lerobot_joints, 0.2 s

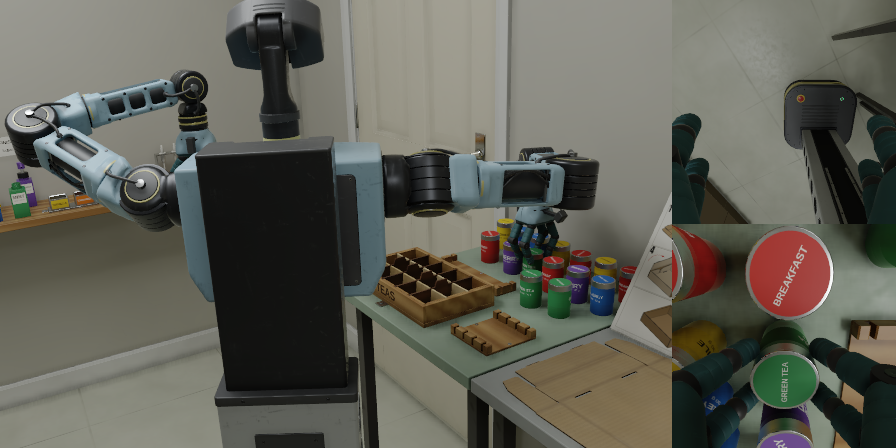R joints 62 76 -67 80 -95 84 62, 461 -510 68, 0 1 -100, -51 86 1, 34, tips 19 -24 131, 19 25 132, -19 26 131, -19 -25 131. L joints 139 64 -111 126 -59 97 -30, 346 221 293, 0 0 -100, 0 -100 0, 112, tips 19 66 131, 19 -66 131, -19 -66 131, -19 66 131. Torso joints 668. Base. Camera -1002 -151 649, 95 6 -31, 5 -100 -7
{"right_j1.pos": 61.9, "right_j2.pos": 76.0, "right_j3.pos": -67.2, "right_j4.pos": 79.6, "right_j5.pos": -95.2, "right_j6.pos": 84.1, "right_j7.pos": 62.1, "right_grip.pos": 30, "right_thumb_x.pos": 18.7, "right_thumb_y.pos": -24.5, "right_thumb_z.pos": 131.4, "right_index_x.pos": 18.6, "right_index_y.pos": 25.5, "right_index_z.pos": 131.5, "right_middle_x.pos": -18.6, "right_middle_y.pos": 25.7, "right_middle_z.pos": 131.0, "right_ring_x.pos": -18.6, "right_ring_y.pos": -24.7, "right_ring_z.pos": 131.4, "left_j1.pos": 139.4, "left_j2.pos": 63.5, "left_j3.pos": -111.0, "left_j4.pos": 125.5, "left_j5.pos": -59.1, "left_j6.pos": 97.5, "left_j7.pos": -30.0, "left_grip.pos": 100, "left_thumb_x.pos": 18.6, "left_thumb_y.pos": 66.1, "left_thumb_z.pos": 131.0, "left_index_x.pos": 18.6, "left_index_y.pos": -66.1, "left_index_z.pos": 131.0, "left_middle_x.pos": -18.6, "left_middle_y.pos": -66.1, "left_middle_z.pos": 131.0, "left_ring_x.pos": -18.6, "left_ring_y.pos": 66.1, "left_ring_z.pos": 131.0, "t1.pos": 667.5, "forward.pos": 0.0, "left.pos": 0.0, "turn_left.pos": 0.0}

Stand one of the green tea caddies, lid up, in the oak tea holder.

{"right_j1.pos": 61.7, "right_j2.pos": 76.2, "right_j3.pos": -67.3, "right_j4.pos": 79.8, "right_j5.pos": -95.2, "right_j6.pos": 83.8, "right_j7.pos": 62.2, "right_grip.pos": 20, "right_thumb_x.pos": 18.7, "right_thumb_y.pos": -18.4, "right_thumb_z.pos": 130.4, "right_index_x.pos": 18.6, "right_index_y.pos": 16.5, "right_index_z.pos": 129.5, "right_middle_x.pos": -18.6, "right_middle_y.pos": 17.7, "right_middle_z.pos": 130.0, "right_ring_x.pos": -18.6, "right_ring_y.pos": -15.7, "right_ring_z.pos": 129.4, "left_j1.pos": 139.4, "left_j2.pos": 63.5, "left_j3.pos": -111.0, "left_j4.pos": 125.5, "left_j5.pos": -59.1, "left_j6.pos": 97.5, "left_j7.pos": -30.0, "left_grip.pos": 100, "left_thumb_x.pos": 18.6, "left_thumb_y.pos": 66.1, "left_thumb_z.pos": 131.0, "left_index_x.pos": 18.6, "left_index_y.pos": -66.1, "left_index_z.pos": 131.0, "left_middle_x.pos": -18.6, "left_middle_y.pos": -66.1, "left_middle_z.pos": 131.0, "left_ring_x.pos": -18.6, "left_ring_y.pos": 66.1, "left_ring_z.pos": 131.0, "t1.pos": 667.5, "forward.pos": 0.1, "left.pos": 0.1, "turn_left.pos": 0.0}
